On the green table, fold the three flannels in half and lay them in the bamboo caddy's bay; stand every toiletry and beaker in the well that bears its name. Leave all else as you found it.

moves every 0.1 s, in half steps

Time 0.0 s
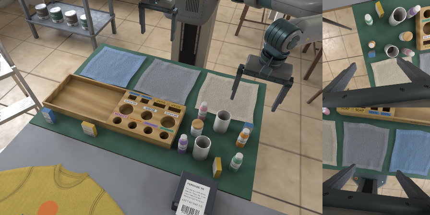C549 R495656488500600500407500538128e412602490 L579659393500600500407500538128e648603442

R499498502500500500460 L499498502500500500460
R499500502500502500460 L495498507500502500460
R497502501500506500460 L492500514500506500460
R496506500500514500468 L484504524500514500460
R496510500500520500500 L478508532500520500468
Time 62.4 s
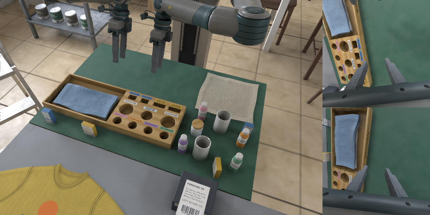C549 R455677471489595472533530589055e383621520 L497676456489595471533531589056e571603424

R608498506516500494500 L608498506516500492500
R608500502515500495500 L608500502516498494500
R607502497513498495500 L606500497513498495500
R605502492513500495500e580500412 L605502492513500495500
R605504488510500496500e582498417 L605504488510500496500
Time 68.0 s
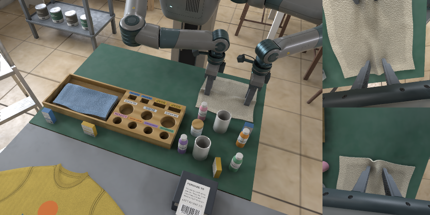C549 R554704452500600500534500594037e471637468 L597705437500600500534501594036e675621467

L499504502500500500497
R498504504500500500497
L501504503500500500497
R499504502500500500497
L501504503501500498497
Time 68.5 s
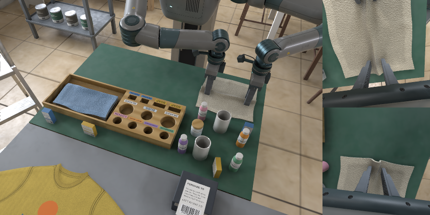C549 R554704452500600500534500594031e471637468 L597705437500600500534501594032e675621467

R499504502500500500497
L499504502501500498497
R497504501500498500497
L499504502500500500497
R498504504500500500497
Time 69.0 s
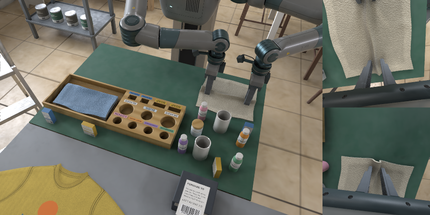C549 R554704452500600500534500594026e471637468 L597705437500600500534500594025e674621466

L501504503500500500497
R498504504500500500497
L501504503500500500497
R499504502500500500497
L501504503500500500497
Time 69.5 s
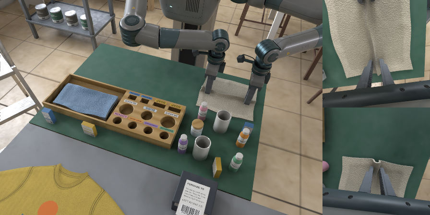C549 R554704452500600500534500594019e471637468 L597705437500600500534500594021e674621466

R497504501500500500497
L501504503500500500497
R499504502500500500497
L501504503500500500497
R498504504500500500497
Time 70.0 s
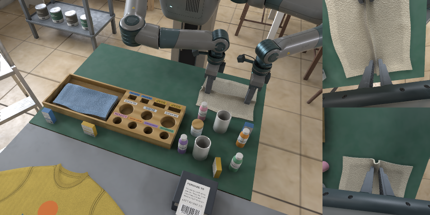C549 R554704452500600500534500594015e471637468 L597705437500600500534501594015e675621467

L499504502501500498497
R498504504500500500497
L499504502500500500497
hold
L501504503500500500497
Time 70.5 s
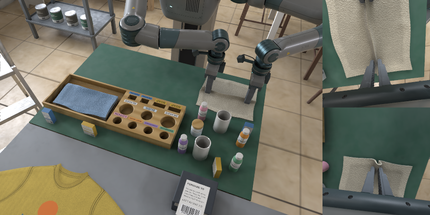C549 R554704452500600500534500594011e471637468 L597705437500600500534500594011e674621467

hold
hold
hold
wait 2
R497504501500500500497 L501504503500500500497
hold
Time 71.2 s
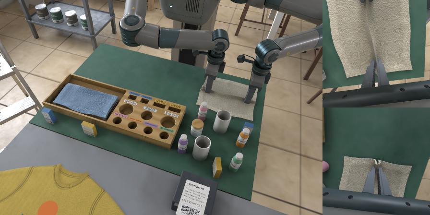C549 R554704452500600500534500594008e471637468 L597705437500600500534500594005e674621467

R497500501500500500497 L501500503
R497496501 L500494504
R497488501 L500486504
R499478502 L500478504
R498468504500500500497 L499468502500500500505
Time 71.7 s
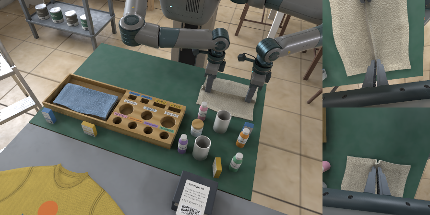C549 R554703452500600500534500594004e471636468 L597702437500600500534500594005e675621467

R498460504 L499460502
R498454504 L499454502
R497446503500500500505 L499446502
R497434503 L497434503
R495422502 L495422502
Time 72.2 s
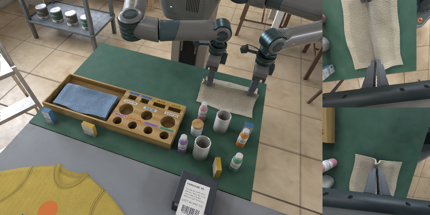C549 R554692452500600500534500594005e470630467 L596692437499600500534500594005e676619468

R494416504 L494414504
R494412504e502436496 L495412502
R494412504e501420498 L494412504e497490492
R492412503e500420500 L492412503e488474488
R482412506499500502500 L482412506
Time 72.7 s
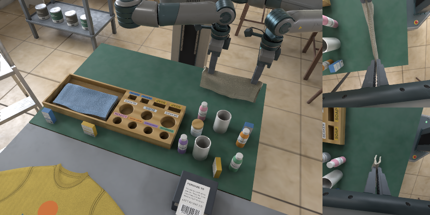C549 R553674452500600500534500594005e470616467 L595674437499600500534501594005e675616467

R468414508e473424508 L470414509
R443428517497500501500e449420513 L444428515498500499500
R419444522497500501500 L421444523496500500500
R399464529497500503500 L400464527493500501500
R387478531497500503500 L387478531
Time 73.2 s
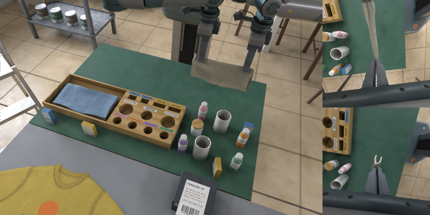C549 R539661456499600497534503594005e458602470 L581661440499600497534503594005e666608457

R383486531494500504500 L382488533495500502500
R382490533494500504500 L382492533494500504500
R381492535494500504500 L381492535494500504500e388462425
R381492535494502504500 L381492535494500504500
R380492532494502504500 L380492532492500503500
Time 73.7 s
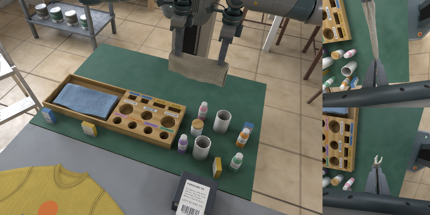C549 R514659462498600492534508594005e435600477 L557659447498600493534508594005e643600439

R379492530494500504500 L379492530492500503500
R381492526492500503500 L379492525491500505500
R380492521491500505500 L380492521491500505500
R381492515491502507500 L381494515489500506500e369472467
R381492511489502506500 L379494510487500505500
